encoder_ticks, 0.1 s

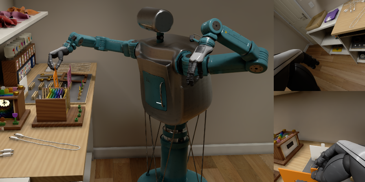R joints 93 80 -65 116 71 -53 87, 588 -324 169, 35 61 -71, 86 -50 -1, 0, tips 15 39 124, 24 52 125, 6 52 125. L joints 92 123 -33 130 104 -91 39, 297 469 246, 0 0 -100, -91 -42 0, 96, tips 15 12 123, 21 -106 124, 4 -106 125. Torso joints 178. Base. Camera 1285 1536 638, -53 -80 -30, -84 55 1
3108,2961,1309,3365,2856,1450,3040,0,15,39,124,24,52,125,6,52,125,3095,3443,1678,3524,3226,1010,2493,96,15,12,123,21,-106,124,4,-106,125,178,0,0,2048

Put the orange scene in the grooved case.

3160,2884,1319,3352,2831,1376,3090,0,16,53,119,23,46,123,6,46,121,3095,3443,1679,3523,3227,1009,2492,96,15,12,123,21,-106,124,4,-106,125,178,0,0,2048
